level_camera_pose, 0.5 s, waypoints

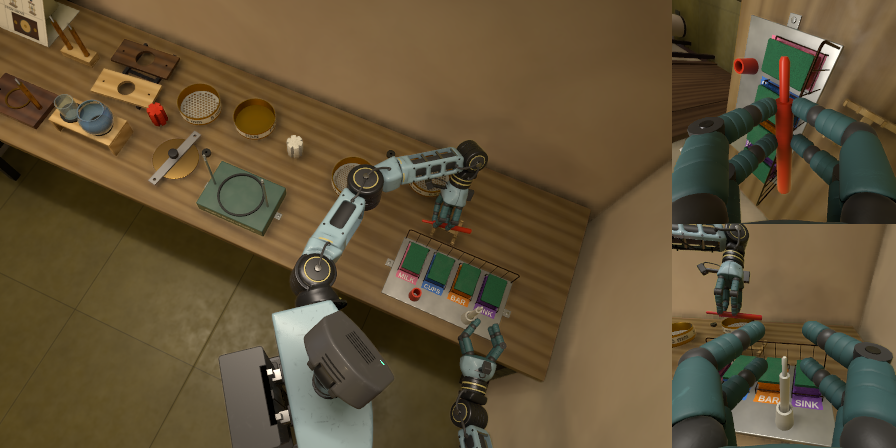R 429 1292 245, 27 -1 96, 96 0 -27, 30, tips 18 -23 131, 19 23 131, -19 23 131, -19 -23 131. L 356 1343 556, -21 83 -52, 5 54 84, 10, tips 19 13 130, 19 -13 130, -19 -12 130, -19 13 130. Base. Camera 2283, 4 93 38, 100 -4 0
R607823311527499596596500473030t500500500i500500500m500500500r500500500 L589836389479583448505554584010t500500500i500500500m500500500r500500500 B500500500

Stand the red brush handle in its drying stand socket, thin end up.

Ri500501500r500499500 L584833377487555417455571554000t500490496i500516493m500516492r500485494
